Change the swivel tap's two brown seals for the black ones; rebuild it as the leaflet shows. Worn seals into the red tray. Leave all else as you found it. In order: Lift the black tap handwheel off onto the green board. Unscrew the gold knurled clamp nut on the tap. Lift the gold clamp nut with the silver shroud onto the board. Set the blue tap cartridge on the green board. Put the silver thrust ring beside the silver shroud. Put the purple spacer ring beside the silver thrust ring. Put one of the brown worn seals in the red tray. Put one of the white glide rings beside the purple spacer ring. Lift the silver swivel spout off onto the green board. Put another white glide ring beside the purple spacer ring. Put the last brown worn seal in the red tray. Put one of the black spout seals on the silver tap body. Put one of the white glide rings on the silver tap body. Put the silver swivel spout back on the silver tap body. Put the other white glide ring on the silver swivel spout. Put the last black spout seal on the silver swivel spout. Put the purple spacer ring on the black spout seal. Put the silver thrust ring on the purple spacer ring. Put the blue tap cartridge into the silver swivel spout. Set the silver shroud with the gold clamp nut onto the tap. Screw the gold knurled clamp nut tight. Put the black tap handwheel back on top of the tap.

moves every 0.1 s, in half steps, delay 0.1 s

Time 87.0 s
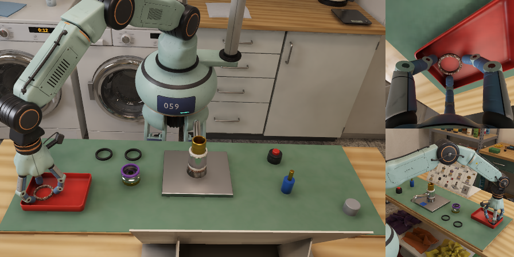C538 R409686408500600500550500414057t500463647i531518647m469518647e453581472

hold
hold
Rm500500499
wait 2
R500486500t500497500i503502500m497502500
R502468501
R509452503500496500500i503501500
R521442507502494501500
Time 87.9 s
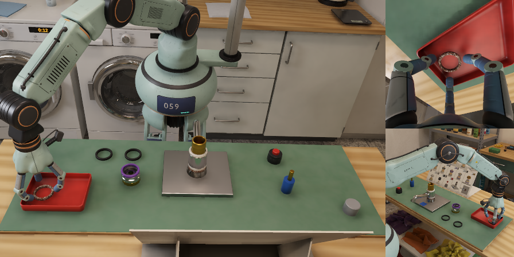C538 R409682408500600500550500414061t500461647i533520647m466519646e454579472

R549442512503490499500
R577452517501488498500
R592462520500488500500
R598468522500486500500
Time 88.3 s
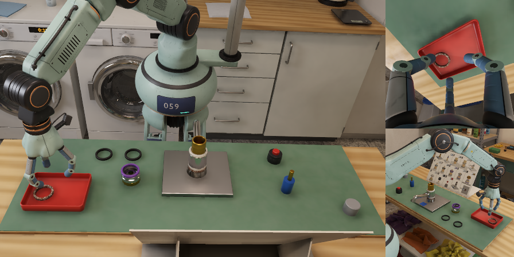C538 R420670411500600500556500417063t500460647i535520647m466520647e461567476

R598472522501486498500
R597476524503486499500
R597476524503486499500
R600474523501486498500
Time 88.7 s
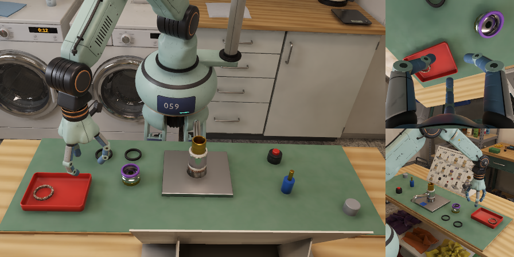C538 R441664416499600500565500424064t500460647i535520647m466520647e473553482

R600474523501488498500
R598474522500488500500
R598476522500486500500
R600476523503486499500
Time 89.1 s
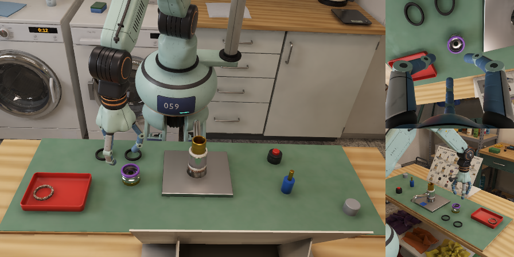C538 R463658421499600499572500430064t500460647i535520647m466520647e484544488

R600474523503486499500
R598474522501486498500
R598474522501486498500
R598476522501486498500
